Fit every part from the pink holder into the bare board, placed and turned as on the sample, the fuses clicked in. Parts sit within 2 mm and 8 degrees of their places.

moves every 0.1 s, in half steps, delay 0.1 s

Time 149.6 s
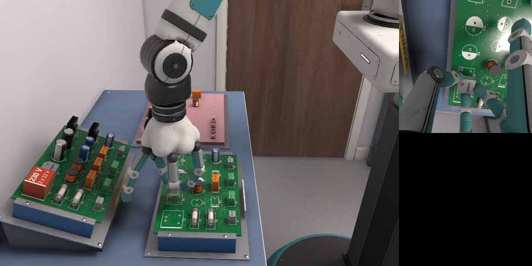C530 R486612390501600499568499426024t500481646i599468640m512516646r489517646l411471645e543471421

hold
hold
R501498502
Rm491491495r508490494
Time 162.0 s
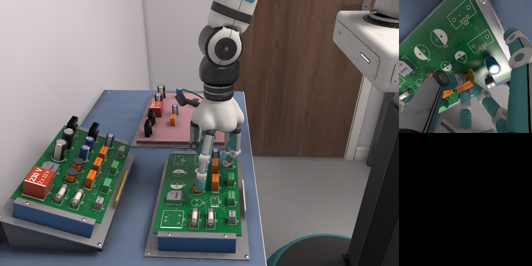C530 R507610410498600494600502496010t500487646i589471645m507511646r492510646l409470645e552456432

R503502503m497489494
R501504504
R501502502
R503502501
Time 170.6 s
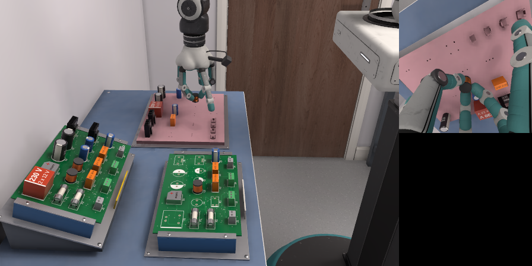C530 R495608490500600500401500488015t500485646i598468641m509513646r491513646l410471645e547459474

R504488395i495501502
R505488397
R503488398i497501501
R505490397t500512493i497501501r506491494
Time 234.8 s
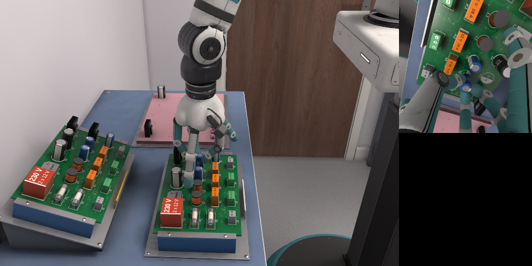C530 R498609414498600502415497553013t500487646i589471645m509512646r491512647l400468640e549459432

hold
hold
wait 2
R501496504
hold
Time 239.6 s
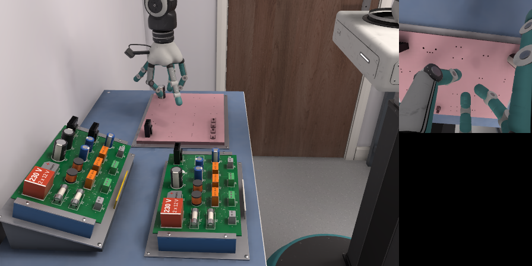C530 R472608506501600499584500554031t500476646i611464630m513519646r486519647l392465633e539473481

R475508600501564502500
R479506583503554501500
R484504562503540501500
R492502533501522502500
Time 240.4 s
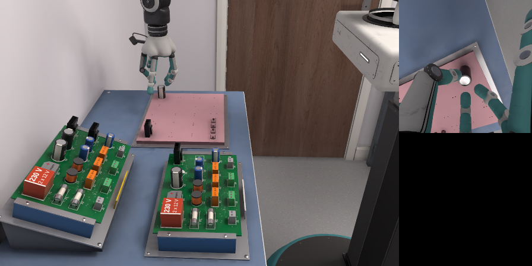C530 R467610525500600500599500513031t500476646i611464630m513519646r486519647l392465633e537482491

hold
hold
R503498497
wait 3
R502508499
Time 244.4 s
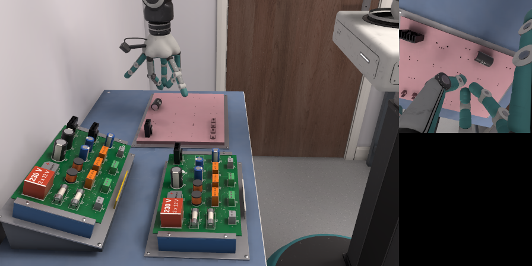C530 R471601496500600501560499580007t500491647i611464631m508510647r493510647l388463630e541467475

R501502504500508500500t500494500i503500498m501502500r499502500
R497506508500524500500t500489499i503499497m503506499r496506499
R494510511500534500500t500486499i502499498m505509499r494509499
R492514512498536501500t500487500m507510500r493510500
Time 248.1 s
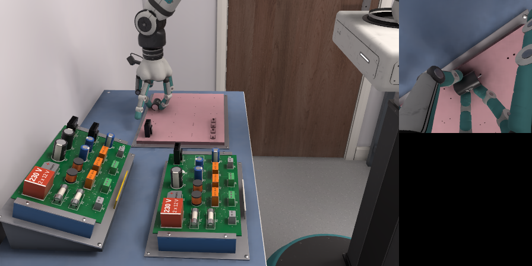C530 R465621504500600501600500496024t500480647i611464631m512517646r489516647l389464630e532484481

Ri494502505l506502505
Ri494502505m497495498r503494497l506502505
Ri494502505m498494498l506502505
Ri494502504l506502504
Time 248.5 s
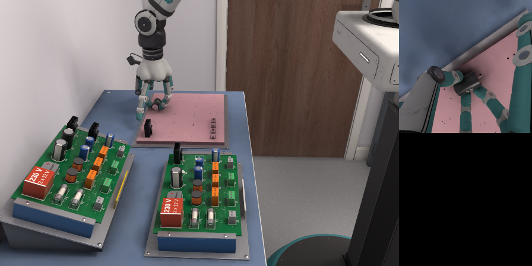C530 R465621504500600501600500496024t500480646i603466637m511517647r489516646l396466636e532484481

Ri495502504l506502504
R501494502i497501502l506502504
R503490501i497501502l507502504
R506482498500496500500i499500500r502494498l507502504
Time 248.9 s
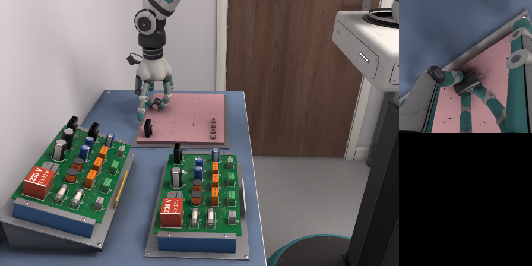C530 R465620505500600501600500496024t500480647i598468642m512517647r489516646l403469641e532484481

R513478495500490500500i502499499l507502504
R524478490500482500500
R535482486500472500500
R544484481499464498500
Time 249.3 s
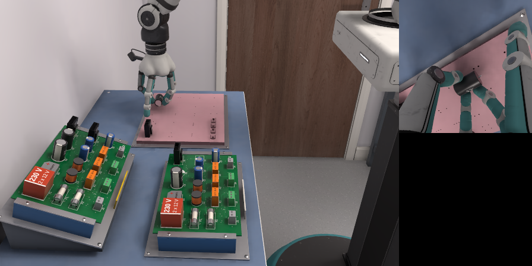C530 R469616503500600501600500510024t500480647i597468642m512517647r489516647l410470645e535478480

R550488478499460498500
R553492477500456500500
R553496477500456500500
R551496478500456500500
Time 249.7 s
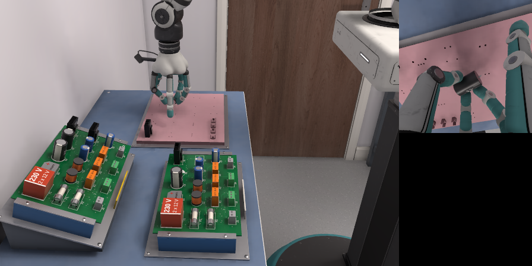C530 R480614498500600501591500541024t500480647i597468642m512517647r489516647l410471645e539470478

R552496480499456498500
R554496479499458498500
R553498477498458501500
R551496478498456501500
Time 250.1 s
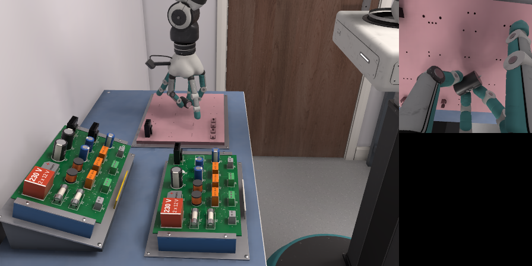C530 R491614493500600500573500568024t500480647i597468642m512517647r489516647l410471645e543465476

R552496480500456500500m498494497r502493497l501501500
R554498479500456500500
R551498478500458500500
R551498478499458498500
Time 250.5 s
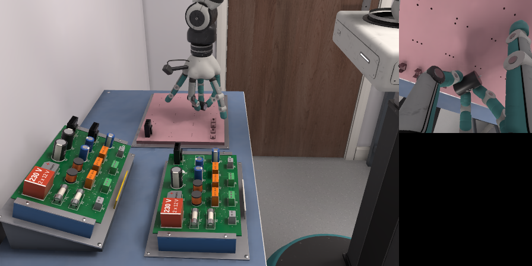C530 R502614488499600500547500588024t500480647i597468642m512517646r489516647l411471645e547460474

R551498478499456498500
R551502478500456500500
R550508480500458500500
R545516482500464500500
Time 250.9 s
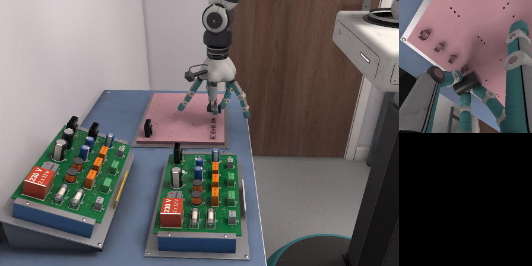C530 R513615483500600500516500599024t500480647i597468642m512517646r489516647l411471645e549457473

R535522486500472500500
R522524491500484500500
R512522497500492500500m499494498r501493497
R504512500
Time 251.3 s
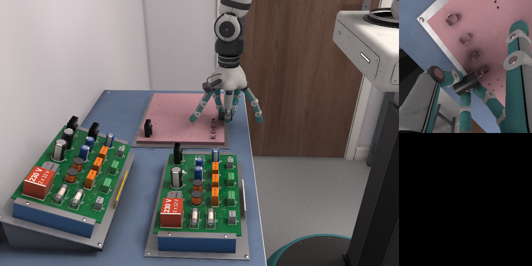C530 R518620481500600500501500600020t500482646i597468642m511516646r490513646l411471645e547460473

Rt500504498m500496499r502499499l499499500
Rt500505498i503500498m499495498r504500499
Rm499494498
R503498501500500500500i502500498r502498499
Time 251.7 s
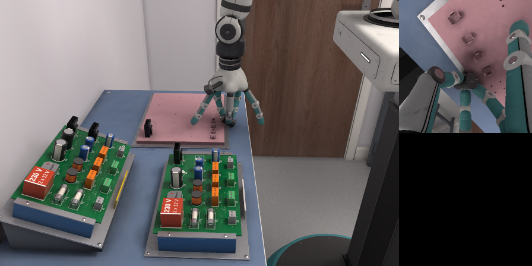C530 R518620481500600500500500600020t500482646i598468641m511516646r491514645l410471645e547460473

hold
hold
R498500501
Rr499499500
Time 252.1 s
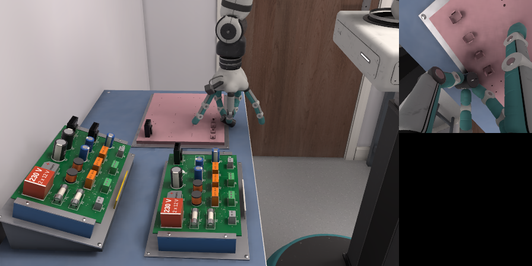C530 R519620481500600500500500600018t500482646i595469643m511516646r492512645l410471645e547460473

Rt500502499i502499499m500497499r500499500
R496502501t500499500i501500500m501500500r501500500
Rr500501500
Rt500499500m501501500r500501500
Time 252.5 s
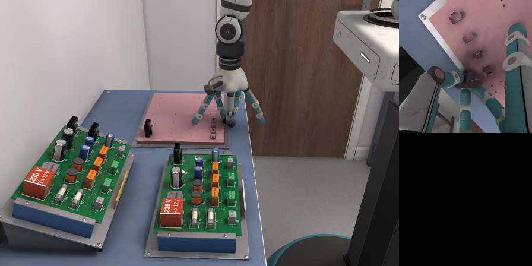C530 R519620481500600500500500600019t500481646i595469643m511516646r491513645l410471645e547460473

Rm502501500r499502500
Rt500498500i504499498m502502500r498503500l497499499
Rt500495500i507498496m504504500r495506500l493498497
Rt500494500i507497495m504504500r495507501l487496492
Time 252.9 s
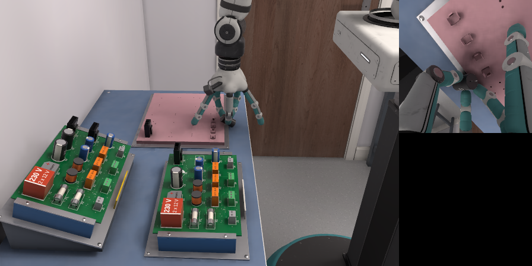C530 R518620481500600500500500600024t500479646i596470643m512518646r490515645l408470644e546460473

Ri509496493m502502500r496505501l485495490
Rt500499500i512495490l487496490
Rl491497492
hold
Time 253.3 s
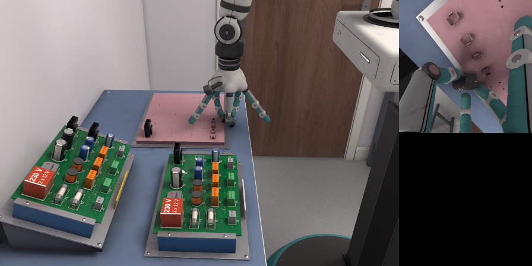C530 R518620481500600500500500600035t500474646i604466637m515520646r486520646l393465634e546460473

Ri507498494
Ri504499496
R503500501500498500500i504499496
R500502500500494500500i503499497
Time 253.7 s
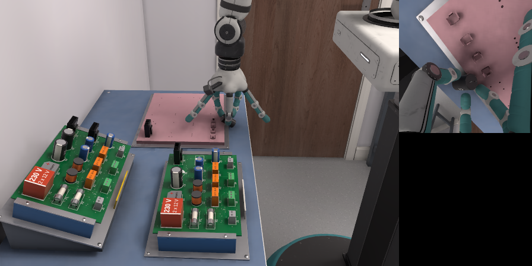C530 R518620481500600500500500600034t500475646i609464632m515520646r485521646l393465635e546460473

R498504501500490500500
R498504501500488500500
R498502501498490501500
R500500500i503499497
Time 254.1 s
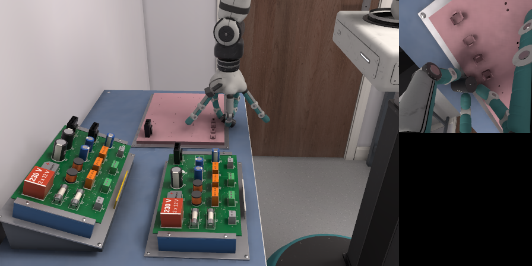C530 R518621481500600500493500600034t500475646i611464631m515520646r485521646l393465635e546461473

hold
hold
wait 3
R501500504
hold
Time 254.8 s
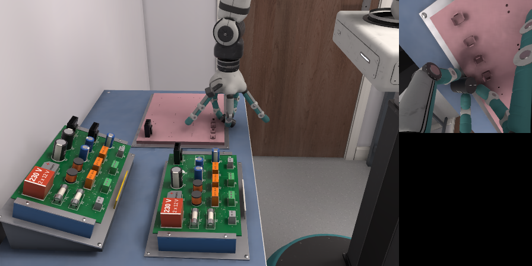C530 R517621481500600499492501600034t500475646i612464630m515520646r485521646l393465635e545461473

hold
Rt500499500i501500499l494498494
Rt500503500m498498500r501498500
Rt500504500m498497500r502497500
Rm497497500r502497500
Rt500504500m497496500r502497500
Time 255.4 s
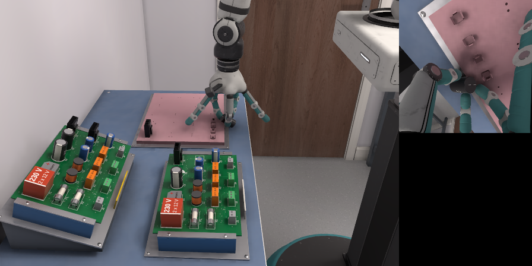C530 R517622481500600499492501600030t500478646i611464631m513519646r487519646l392465634e545461473

Rt500504500r502497500
Rm497496500r502496500
Rt500499500m501500500r502496500
Rt500503499m499497499r501499499l496499496
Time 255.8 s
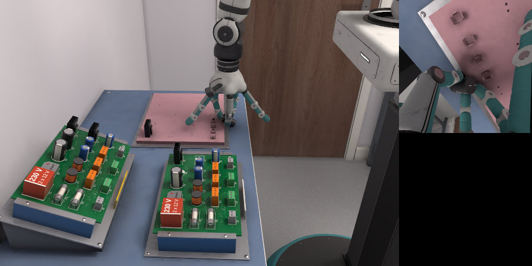C530 R517621481500600499492501600024t500479647i611464631m512517647r488516647l392465633e545461473

Rt500507497i500500499m497495497r502497498l498499498
Rt500510495i496501503m495493496r504495496l501500501
Ri494502505l504501503
Rt500509496i495502504m495493496r504494497l505502504
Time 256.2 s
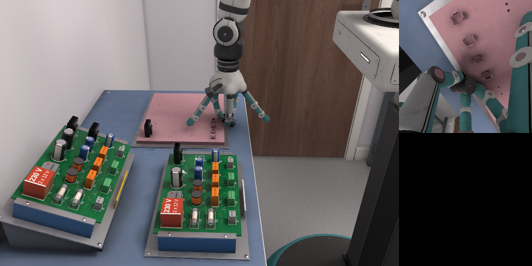C530 R517622481500600499492501600023t500481646i606466635m511516647r489516646l393465635e545461473

Ri497501502l505502504
Ri498501501l506502504
hold
R503496501
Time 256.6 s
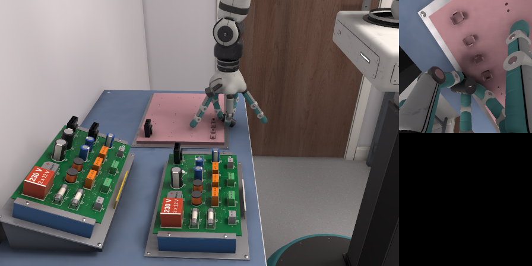C530 R517622481500600499492501600022t500481646i597469642m511516647r489516646l401468640e545461473

R503492501i503499498l504501502
R502488499r503493496l504502502
R502484499m496493496l505502503
R501482502l505502502
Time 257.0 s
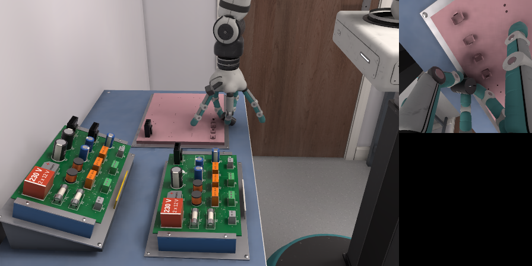C530 R517619481500600499492501600022t500481647i597469642m511516646r489516646l405469643e547459473

R500484504
R495488510500502500500m497493497l503501501
R491494516500504500500l502501501
R489496521500508500500
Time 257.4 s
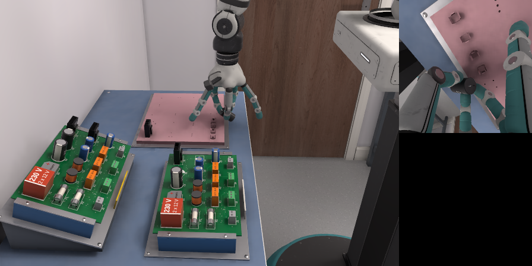C530 R516617483500600499493501600022t500481647i597469642m511516646r489516646l409471644e548458473

R486498525500510500500
R483498528500510500500
R483498528501510502500
R485498527501508502500
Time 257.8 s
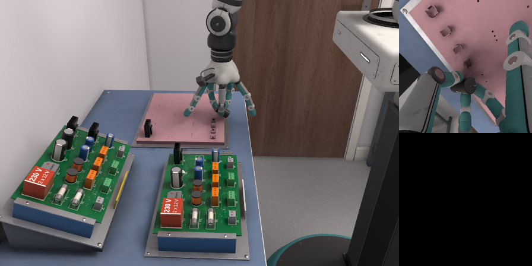C530 R513617488500600499500501600022t500481647i597469642m511516646r489516646l411471645e548459476

R488498524502508499500
R491502514
R491508506500502500500
R494508500
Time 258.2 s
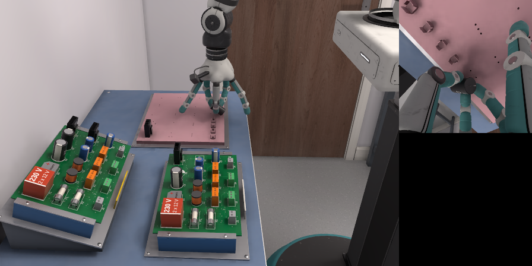C530 R510618492500600500505500600022t500481647i597469642m511516646r489516646l411471645e547461478

R496506500
R496506500
R496506500
R496508500t500509495r503495498
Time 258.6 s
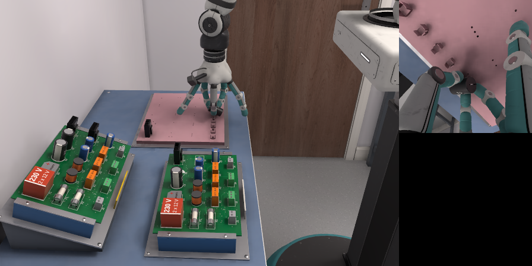C530 R508619492500600500505500600022t500481647i597469642m511516647r489516645l411471645e546462478

R496508501
R498508501
R500506500m497492496r501493498
R500504500
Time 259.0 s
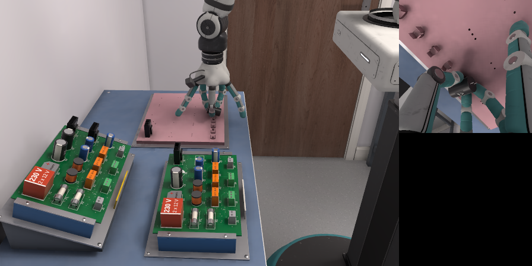C530 R507620492500600500505500600022t500481646i598469642m511516647r490517646l411471645e545464478

R500504500
hold
hold
Rr501494498
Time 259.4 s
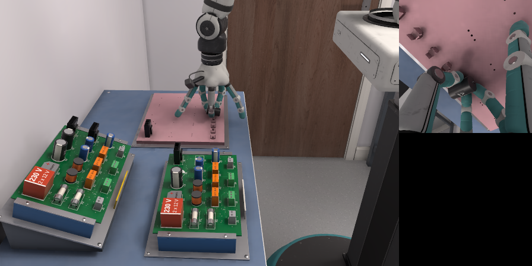C530 R507621492500600500505500600022t500481646i598469642m511516647r490516646l411471645e544464479

R503502501t500504498i501500499m499496498r500497499
Rt500499500i501500500m501500500r500499500
R503502501m501501500r500501500
Ri501499499r499501500
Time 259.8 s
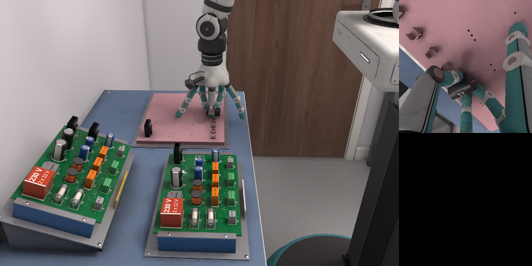C530 R507621492500600500505500600024t500479647i597469642m511517647r491517646l411471645e544465479

Rt500500499m501501500r499501500
Rt500499500i501500500m501502500r498502500l498499499
Rt500495500i503499499m504505500r496504500l496499498
Rt500495500i509497494m503504500r496503500l488496493
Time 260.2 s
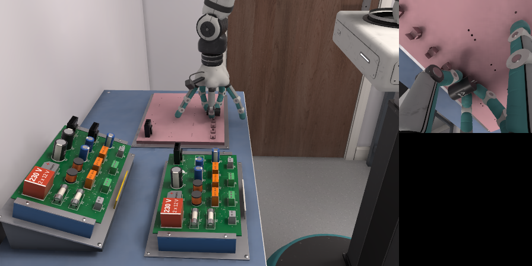C530 R507621492500600500505500600027t500478646i598468641m512518647r489519646l410471645e544465479

Rt500497500i510497492m503502500l487495492
Rt500499500i511496491r498501501l487495492
Ri508497493l490496492
Ri505498495l491497493
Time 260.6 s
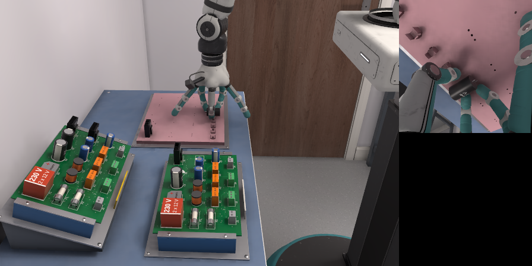C530 R507621492500600500505500600036t500474646i609464632m515521647r485521647l394465635e544465479

Ri503499497l493498494
hold
R503498501
R506498500
R509498501
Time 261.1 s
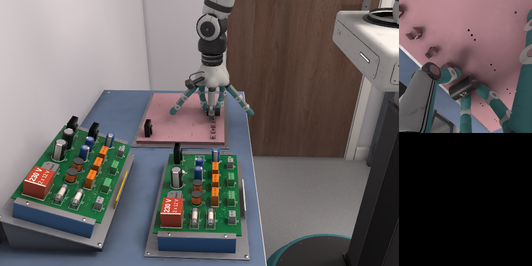C530 R507621492500600500505500600036t500474646i612463630m516521647r485522647l388463630e544465479

R511498500
hold
hold
Rm499499500r500499500
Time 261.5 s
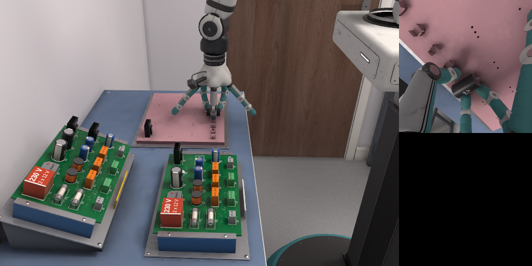C530 R508621492500600500505500600036t500474646i612463630m516521647r485522647l387463629e545464479

Rt500503500m497496500r502496500
Rt500505500r503495500
Rm496495500r503495500
Rt500505500m496495499r503495499
Rt500501500m496495499r503495499
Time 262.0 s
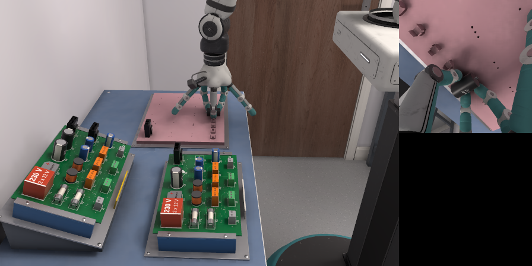C530 R508621492500600500505500600027t500478647i612463630m512517647r488517647l387463629e545464479

Rt500502499m499498499r501498499
Rt500506497i498501502m498496498r503496498l503501503
Rt500509495i494502505m497495497r503495497l506502505
Rl506502505
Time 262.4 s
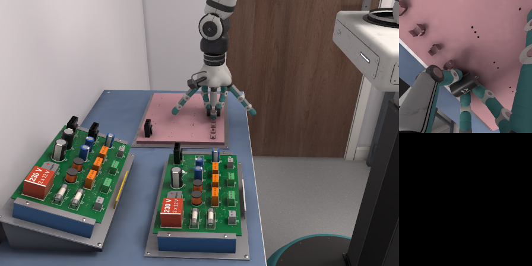C530 R509621492500600500505500600024t500478647i612464630m511516647r489516647l388463630e545464479

Rt500509496i494502505m497494497r503494497l506502505
Ri494502505l506502505
Rt500508497i494502504m497493497l506502505
Ri494502504l506502504
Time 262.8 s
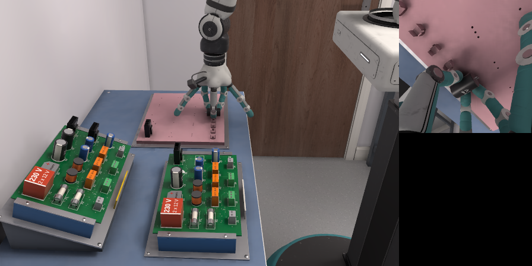C530 R508621492500600500505500600023t500479646i604466636m511516647r489516647l396466637e545464479

R504498500i494502504l506502504
R504494500t500508496i493502504m498493497
R511494500i493502504l505502503
R519496499i493502504
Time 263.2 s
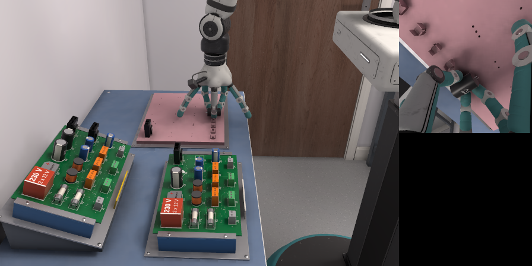C530 R509621492500600500505500600023t500479647i596469641m511515647r489516647l402468641e545463479

R528498495
R534498493i496502502r502493497l503501502
R533498485
R527498476
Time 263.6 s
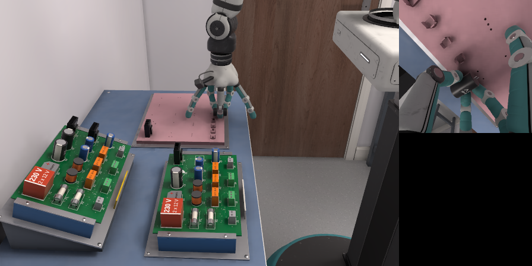C530 R515621491500600500505500600023t500479647i590471645m511515647r489516647l406470643e547462479

R518498469
R508498467l500500499
R505500468
R501500474
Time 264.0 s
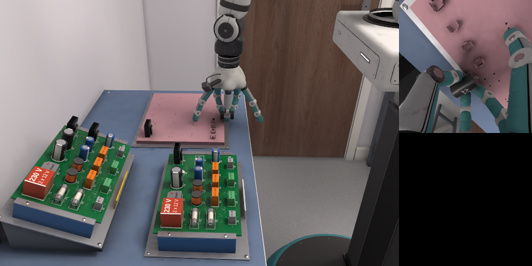C530 R518621484500600500505500600023t500479647i589471645m511515647r489515647l408470644e546460475

R497500482r501494497l503501501
R498500490
hold
R500498500
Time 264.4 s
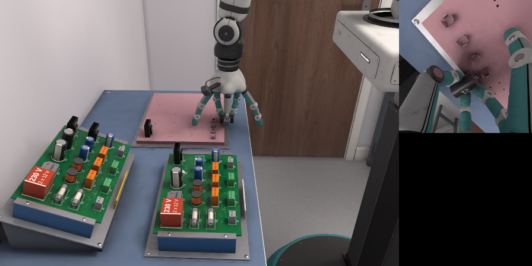C530 R517621481500600500505500600023t500479647i589471645m511515647r489515646l410471644e546461473

hold
hold
hold
R499498503m499493497r501494498
R496498506
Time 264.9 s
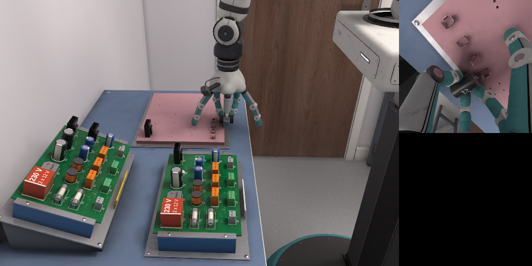C530 R517621481500600500505500600023t500479647i589471645m511515647r489515646l411471645e546461473

R495500504
R496500501
R498498501
R498498501
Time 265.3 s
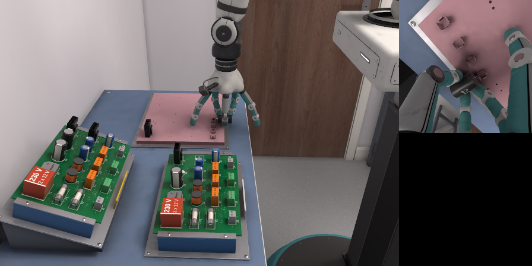C530 R516621481500600500505500600023t500479647i589471645m511515647r488515647l411471645e545461473

R496496501
R496494501
R496492501
R496492501
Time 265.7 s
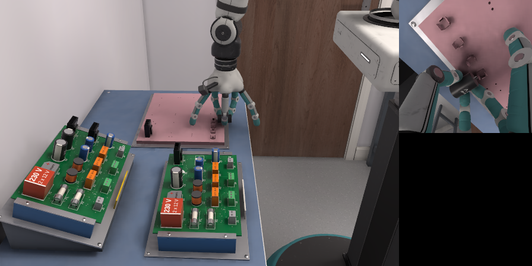C530 R516620481501600500505500600023t500479647i589471645m510515647r488515647l411471645e546461473

R496492501t500509496m501492497
R494490502
R494490502
R494490502
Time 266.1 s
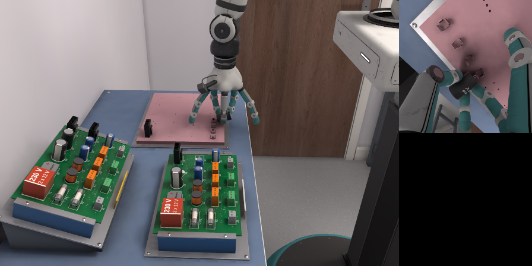C530 R515619481501600500505500600023t500479647i589471645m511515647r488514646l411471645e546460473

R494492500
R494492500
R494492502r501498499
R494492502
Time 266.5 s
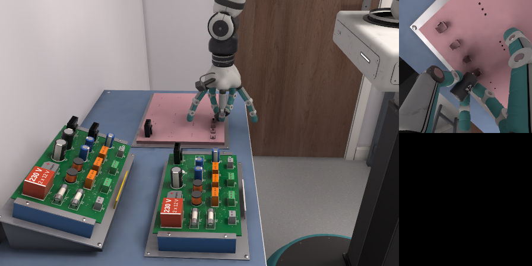C530 R514618481500600500505500600021t500480646i589471645m512515647r489513646l411471645e547459472

R498494501t500509495m498492496
hold
Rt500507496m496491495r502500499
hold
